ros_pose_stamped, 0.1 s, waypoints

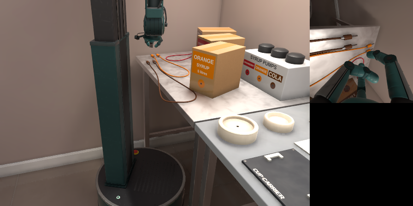R 8 341 930, -14 62 -77, 5 78 62, 36, tips 0 30 106, 21 12 152, -21 12 152. Base. Camera 262 -1083 1290, -15 88 -45, 99 16 0
pose: {position: {x: 0.0084, y: 0.3412, z: 0.9300}, orientation: {x: 0.002, y: -0.941, z: -0.331, w: 0.073}}
gripper: {position: 0.0357}
thumb: {thumb_x: 0.0000, thumb_y: 0.0298, thumb_z: 0.1061}
index: {index_x: 0.0211, index_y: 0.0122, index_z: 0.1523}
middle: {middle_x: -0.0211, middle_y: 0.0122, middle_z: 0.1523}
base: {forward: 0.0000, left: 0.0000, turn_left: 0.000}

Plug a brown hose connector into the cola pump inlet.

pose: {position: {x: -0.0019, y: 0.3367, z: 0.9175}, orientation: {x: 0.084, y: -0.939, z: -0.327, w: 0.070}}
gripper: {position: 0.0352}
thumb: {thumb_x: 0.0000, thumb_y: 0.0297, thumb_z: 0.1061}
index: {index_x: 0.0217, index_y: 0.0122, index_z: 0.1530}
middle: {middle_x: -0.0217, middle_y: 0.0122, middle_z: 0.1530}
base: {forward: 0.0004, left: 0.0000, turn_left: -0.001}
